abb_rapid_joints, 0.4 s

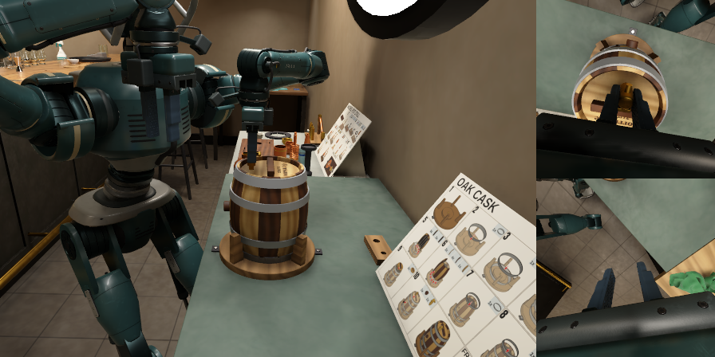R joints 127 47 -91 106 -58 106 -33, 372 -191 378, 0 1 -100, 99 12 0, 34. L joints 110 35 -87 121 112 -93 126, 329 91 261, -1 -1 -100, -62 79 0, 19. Torso joints 378. Base. Camera 860 -563 531, -55 75 -36, 80 60 4
T_ROB_R: MoveAbsJ [126.8,46.8,-91.1,106.1,-57.6,106.4,-32.9], vmax, fine, tool0;
T_ROB_R: g_MoveTo 34.1;
T_ROB_L: MoveAbsJ [109.9,35.0,-87.2,121.5,111.7,-93.1,125.6], vmax, fine, tool0;
T_ROB_L: g_MoveTo 18.7;
Set_torso [377.6];
Set_base [0.0,0.0,0.0];

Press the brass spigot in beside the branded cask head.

T_ROB_R: MoveAbsJ [126.8,46.7,-91.1,106.1,-57.6,106.4,-32.9], vmax, fine, tool0;
T_ROB_L: MoveAbsJ [108.7,35.1,-88.1,122.3,110.1,-92.1,125.9], vmax, fine, tool0;
T_ROB_L: g_MoveTo 0.3;
